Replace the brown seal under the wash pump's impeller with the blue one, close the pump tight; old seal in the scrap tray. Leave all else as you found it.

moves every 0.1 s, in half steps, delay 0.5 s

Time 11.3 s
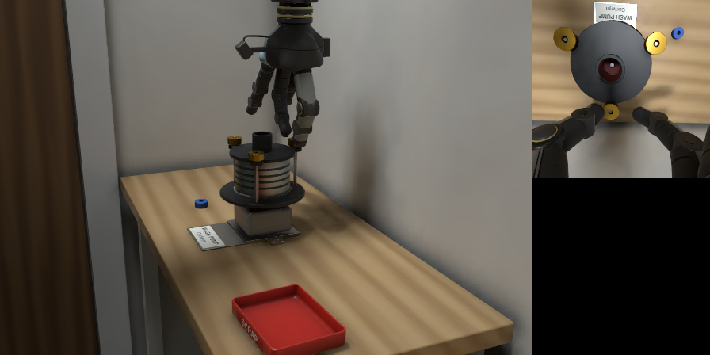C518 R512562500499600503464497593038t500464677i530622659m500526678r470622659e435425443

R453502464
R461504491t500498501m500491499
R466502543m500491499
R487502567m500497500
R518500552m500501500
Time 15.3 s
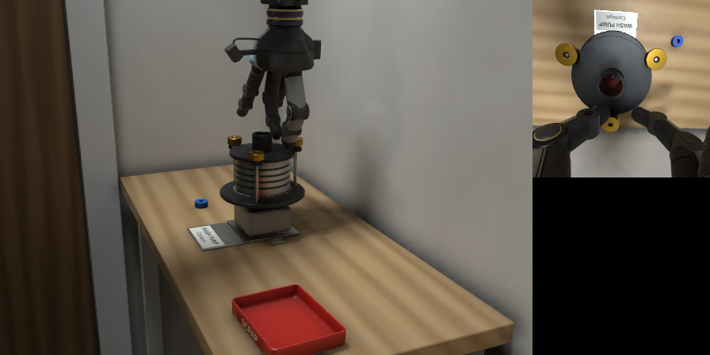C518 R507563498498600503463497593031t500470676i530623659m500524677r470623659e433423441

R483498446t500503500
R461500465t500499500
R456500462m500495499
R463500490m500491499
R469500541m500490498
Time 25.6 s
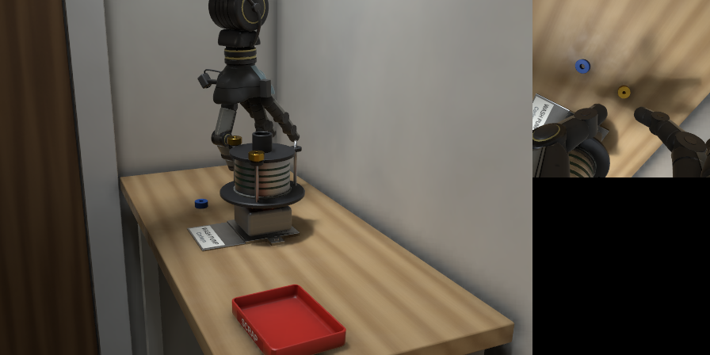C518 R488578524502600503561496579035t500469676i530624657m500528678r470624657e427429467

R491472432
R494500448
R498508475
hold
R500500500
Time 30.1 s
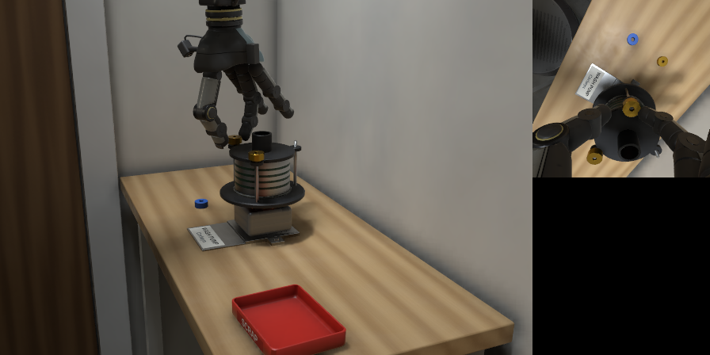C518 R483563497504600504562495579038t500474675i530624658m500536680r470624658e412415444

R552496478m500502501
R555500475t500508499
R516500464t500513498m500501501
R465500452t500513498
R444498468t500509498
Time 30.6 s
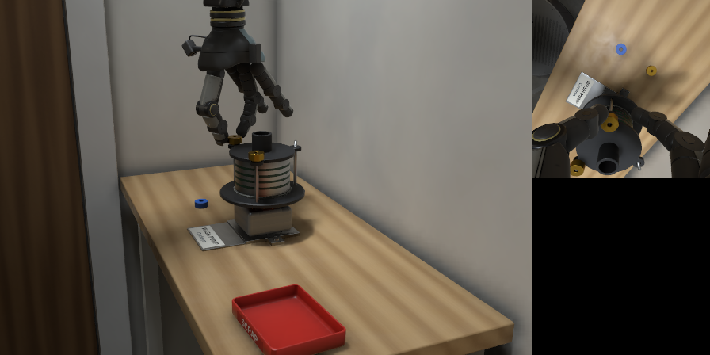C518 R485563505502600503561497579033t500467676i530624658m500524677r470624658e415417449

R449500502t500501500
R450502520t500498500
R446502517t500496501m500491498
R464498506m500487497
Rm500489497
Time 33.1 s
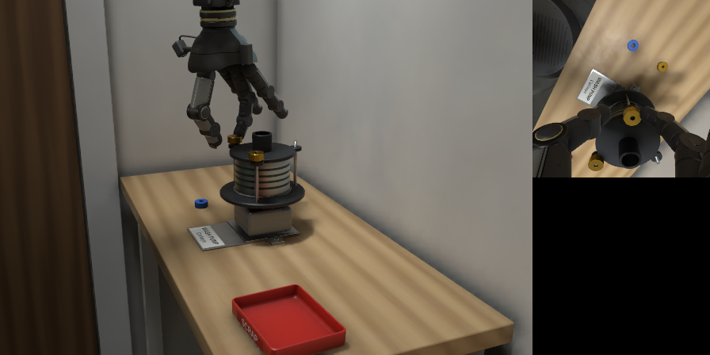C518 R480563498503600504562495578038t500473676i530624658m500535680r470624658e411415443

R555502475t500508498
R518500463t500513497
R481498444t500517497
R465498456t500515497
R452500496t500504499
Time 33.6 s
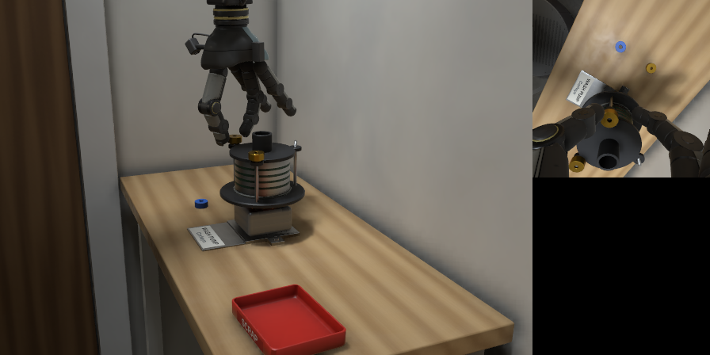C518 R487563504502600503562496578039t500463678i530624658m500525678r470624658e416418448

R445500523t500498501
R447502526t500496501m500492499
R490500537m500487498
R534500552m500489497
R553502533m500498499
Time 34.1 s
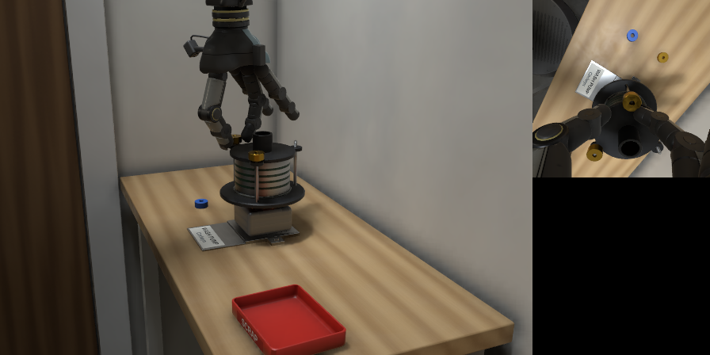C518 R486563495503600504563495578031t500475675i530624658m500530679r470624658e414416443

R549500496
R552498478m500503501
R555502475t500508499
R516500464t500513498
R465498452t500514497
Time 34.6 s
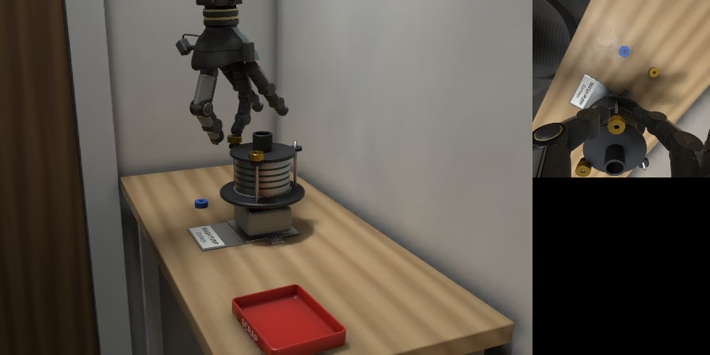C518 R484563505503600503562496579027t500472676i530624658m500523677r470624658e413416447

R444498468t500509497
R449500500t500501499
R450502520t500498500
R450502522t500496501m500491498
R490500537m500488497
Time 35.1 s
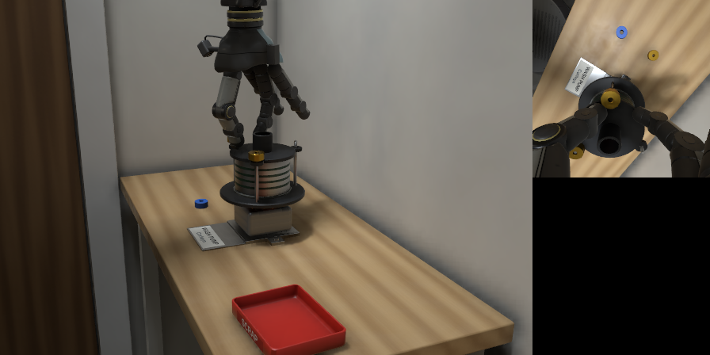C518 R492563499502600503562496578034t500468677i530624658m500526678r470624658e418418446

R536500551m500491498
R555502534m500498500
R549500498m500501501
R550498480m500503501
R555502477t500506499m500504500
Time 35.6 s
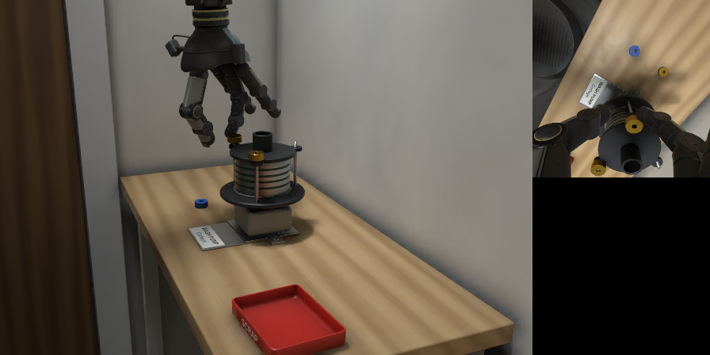C518 R478563499503600504562495579032t500473675i530624658m500528678r470624658e410414443

R527502474t500510498
R483500469t500510498m500502500
R460500483t500504499
R462504508i500501499m500499500r500501499
R477506518t500504500m500495500
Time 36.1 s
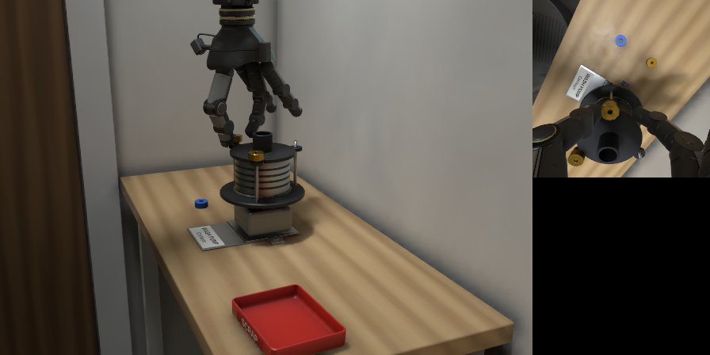C518 R488563503502600503562496578039t500462677i530624658m500525678r470624658e417418448

R488502508
Rt500504500m500495500
R500500500t500504500m500495500
Rt500504500m500495500
Rt500500501m500499500
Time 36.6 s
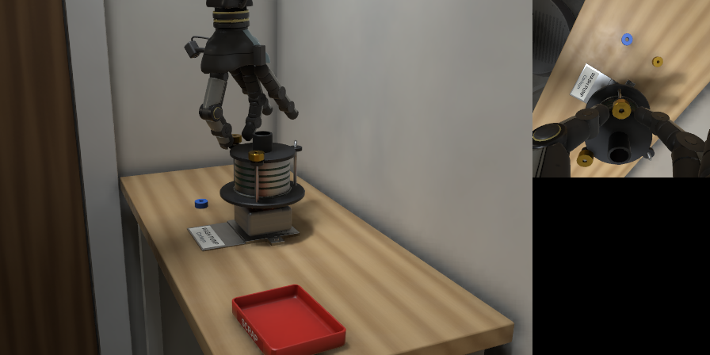C518 R486564500503600504562495579032t500472675i530623658m500527678r470624658e415416445

Rt500505498i500500499m500492497r500499500
R500500500500494500500t500510496i500496503m500483493r500496503
R500498500500488500500t500514494i500493506m500479491r500493506
R500496500500486500500t500513495i500493506r500493505
R500496500500488500500t500513495i500494504m500479492r500495504
R500496500i500495504r500495503
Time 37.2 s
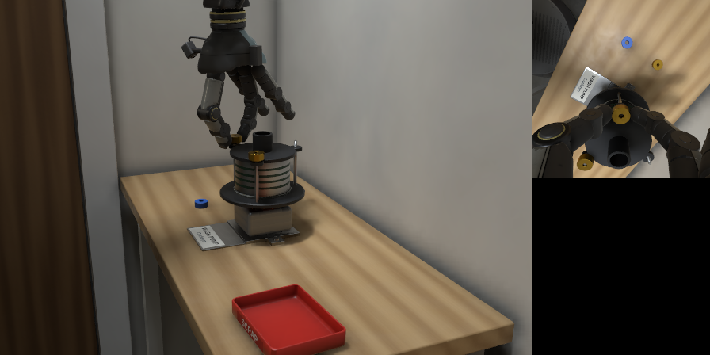C518 R485564500503600503562496579023t500476676i530623659m500522679r470623659e415416446

R500494498500498500500i500496503r500494504
R500490498i500494504
R500484498500498500500i500497502r500494503
R503468492500488500500
R509452481500472500500r500496502
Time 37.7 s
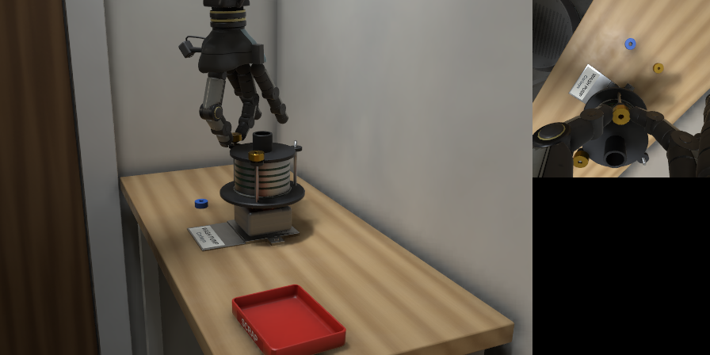C518 R485563500502600504554496584019t500477675i530612667m500520677r470612667e415416445

R521452457500456500500i500499500r500494503
R533460435500444502500
R541474422500438502500
R542484420500438500500i500496502r500496501
R540494419498440500500i500494503r500497501
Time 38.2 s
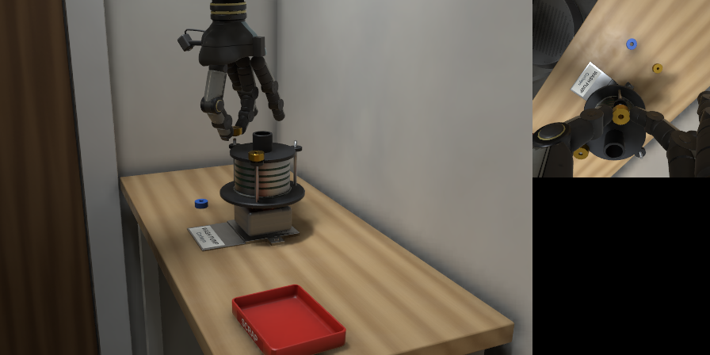C518 R485559499502600504550496586019t500477675i530606671m500520677r470603672e413415443

R540500419498440500500
R542506420498438500500i500495502r500499501
R542512418500438500500i500496502
R542518418500438500500i500496502
R542528420498436500500
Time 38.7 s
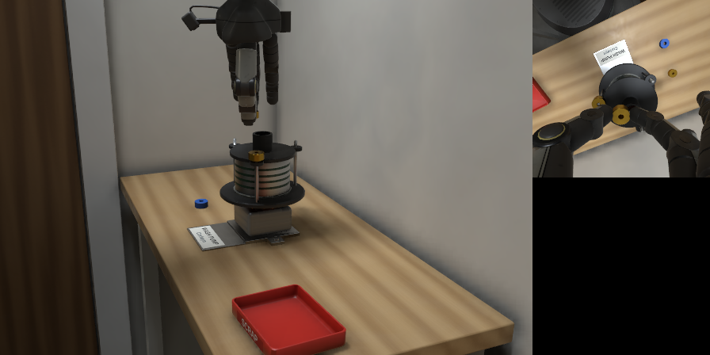C518 R494550482500600505501495600019t500477675i530605672m500520677r470597675e412413433

R540540419498432500500
R534558431500432500500e554522483
R527580448500436498500
R515598472498452498500
R504606488
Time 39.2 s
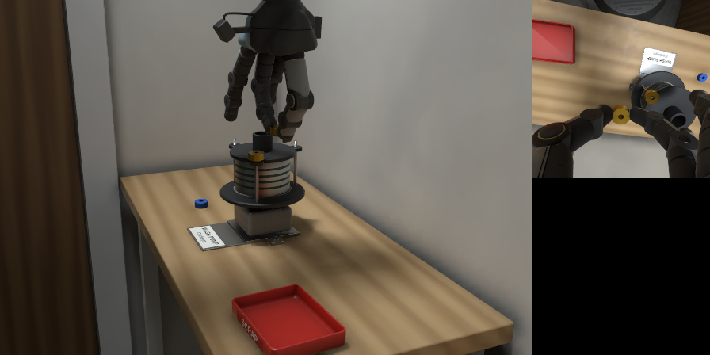C518 R504551462498600504451495587019t500477675i530597675m500520677r470595676e419414426

R500608500
R499608504500500498500
R500598502
R498576500
R498548500t500507498m500489497
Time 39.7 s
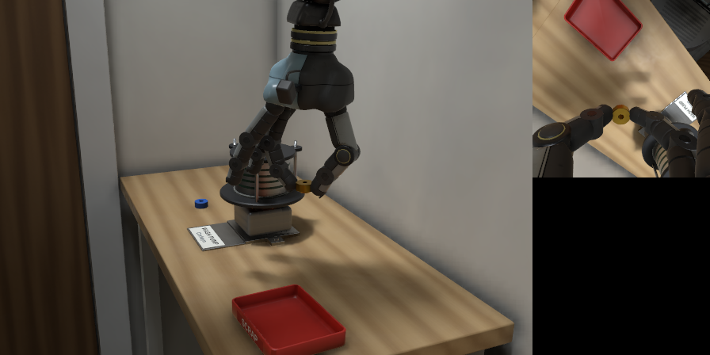C518 R513570444496600502409495541019t500477675i530596676m500520677r470595677e435421421

R498522500t500499500m500499500
Rm500501500
hold
Rt500499500m500500499
Rt500498500m500500499
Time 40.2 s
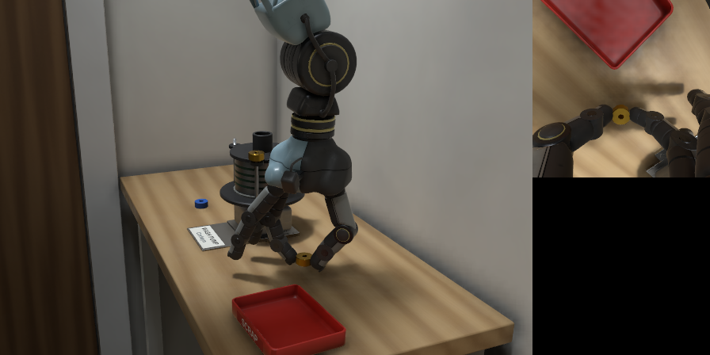C518 R514597444496600502408496539019t500477675i530595676m500520677r470595677e452433423

Rt500495500m500503499
Rt500495500
Rt500495500
R500482502
R500450502500498500500t500499500
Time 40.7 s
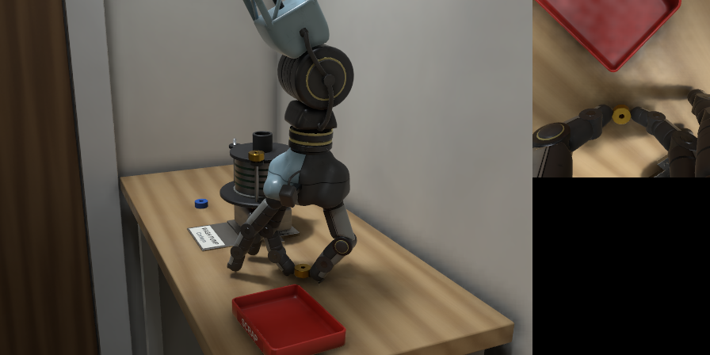C518 R513600444496600502408496539023t500476675i530595676m500523678r470595677e454434423

R494420509500494500500t500501500i500513493r500514493
R487404520500490500500t500501501i500517491m500501501r500517491
R478402537500486502500t500500501i500518489r500517490e428454508
R472406548500486502500i500514490m500501501r500513491
R468412558500486502500m500501500r500511492
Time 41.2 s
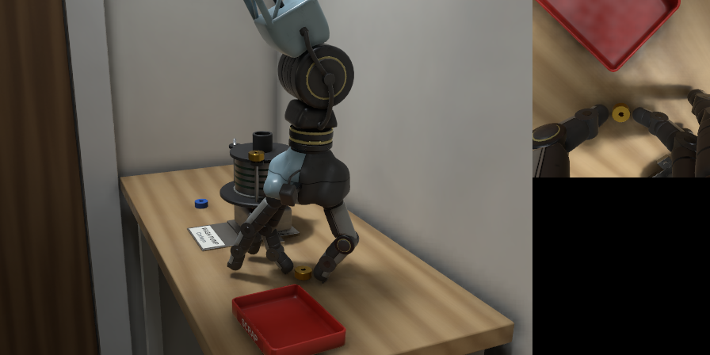C518 R513599444496600502408496539032t500470675i530595676m500526677r470595677e453434423

R463418563500486500500i500507494r500510492
R460422568500486500500i500507494r500507494
R457428574500486502500i500505496
R462448571500486502500r500503497
R466476561500488502500i500505496
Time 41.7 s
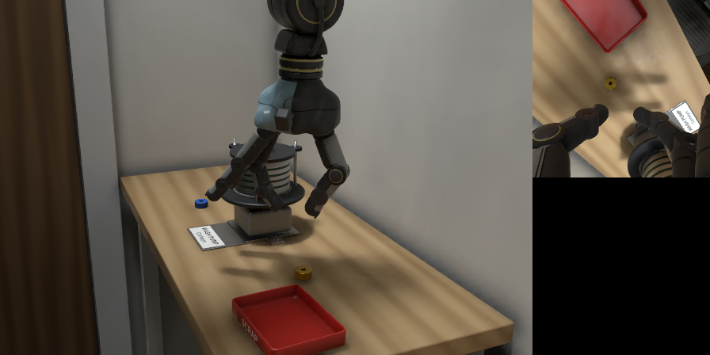C518 R509574451496600501405496530033t500470676i530613667m500527678r470613666e435422423

R475496540i500505496
R489502518502498500500i500505496r500503497
R499500504502498500500i500505495
hold
Ri500504496
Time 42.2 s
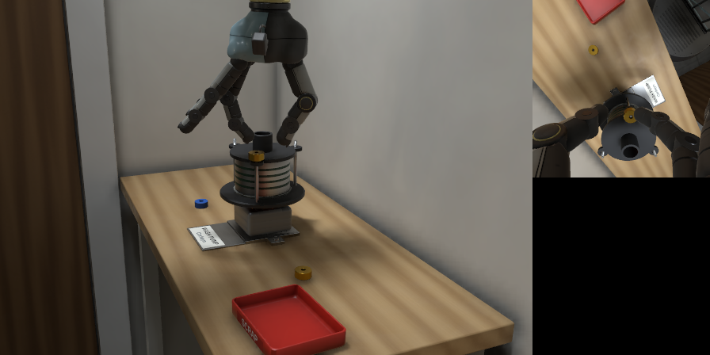C518 R498554470496600500402496517034t500470676i530617664m500528678r470624658e419415426

R503510507i500503497
R511528518i500503497
R514540525
R511544522i500503497
R510532512t500501500i500506495m500499500r500503498
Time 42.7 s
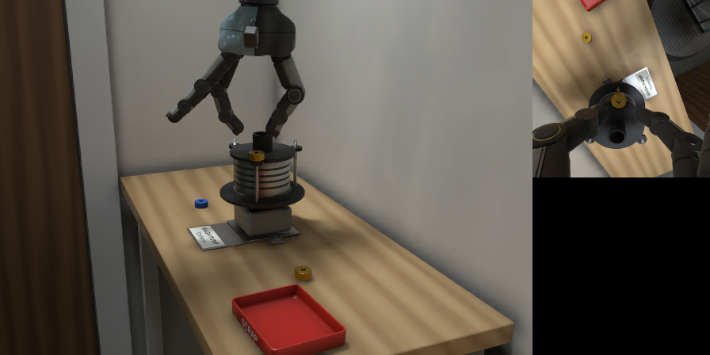C518 R495554475496600501401496514034t500470676i530621661m500528678r470622659e418415427

R514514502t500505498i500505496m500493498r500501499
R514502486t500501500i500506495m500499500r500502498
R508498467t500504499i500502498m500496499r500500499
R504500452t500499501i500502498m500502501r500501499
R508502440r500501499
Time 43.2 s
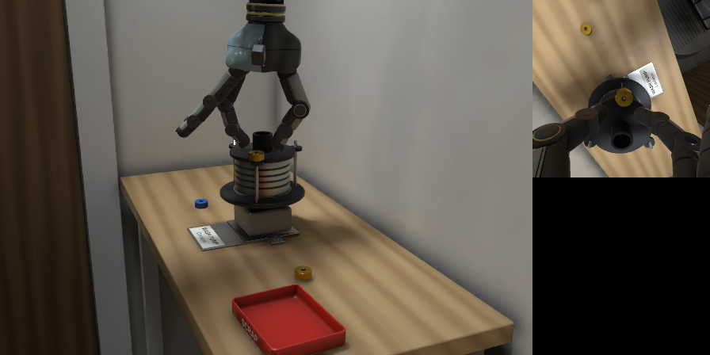C518 R497561479495600500401495514034t500470676i530619662m500528678r470622659e426418430

R493504454i500503497m500492499
R453502488m500488498
R436498520
R459498540m500498500
R488502549m500501501
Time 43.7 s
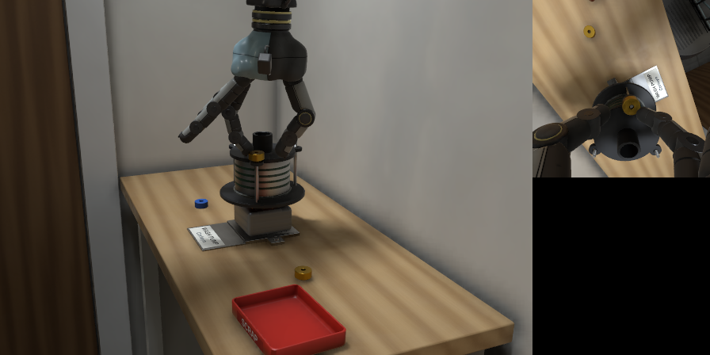C518 R500563477496600501401495514034t500473675i530623659m500531678r470623658e427418429

R490504559t500506498m500501500
R504502547t500511498i500504496m500501500
R544500513t500514497
R564502478
R541502458t500501500
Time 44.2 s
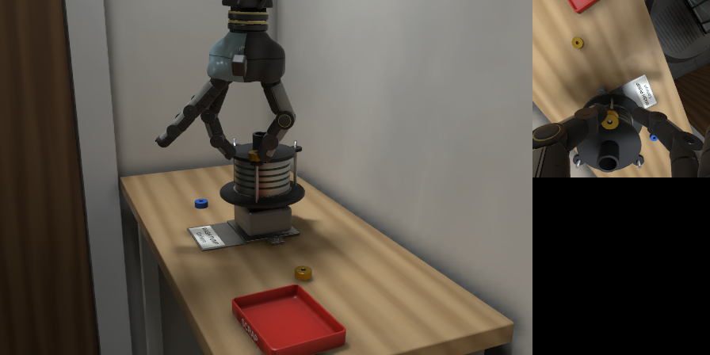C518 R492563472497600501401497514034t500466677i530622659m500525678r470624657e421415428

R512498449
R506498440t500497501
R491500456m500489498
R453500488m500486497
R436498522m500493499
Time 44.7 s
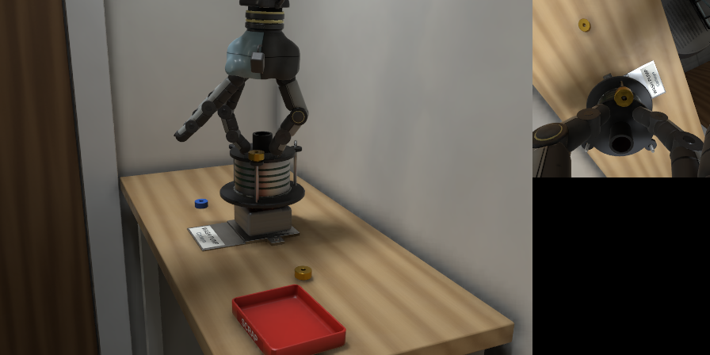C518 R499563479496600500401496514028t500474675i530622659m500526678r470624657e428419431

R459500540m500499500
R488502549m500502501
R490504559t500506498
R505502545t500511498m500502500
R544500513t500514497
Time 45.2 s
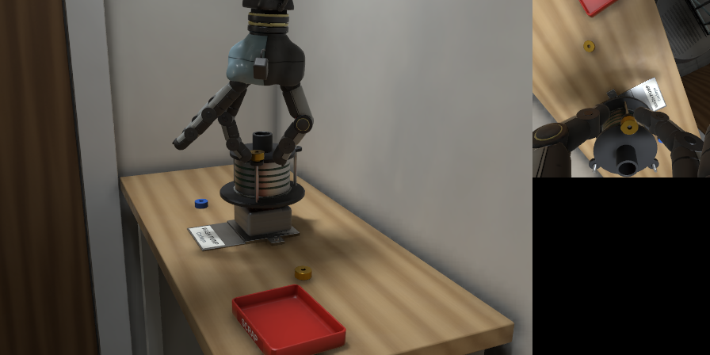C518 R496563469496600501401495514030t500472676i530622659m500526678r470624657e423416426

R564502480t500510498
R541502460t500502500
R510498451t500498500
R506498440m500495499
R491500454m500489498
